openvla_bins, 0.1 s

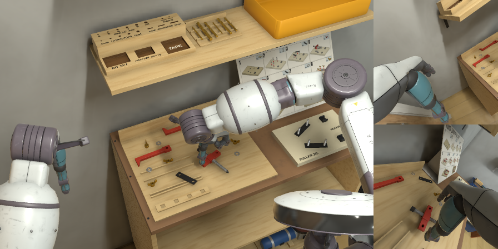R 98 92 1475, 2 70 72, 72 -51 47, 69, tips 21 -3 153, 21 118 155, 8 54 92. L -339 113 1119, 2 70 72, 40 65 -64, 119, tips 22 14 152, 30 -130 154, 6 -130 154. Base. Camera 1195, -2 -69 -72

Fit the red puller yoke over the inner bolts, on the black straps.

124 132 134 128 129 129 146 128 128 128 128 128 128 128 128 128 128 128 128 128 128 128 255 128 128 128 128 128 128 128 128 128 128 128 128
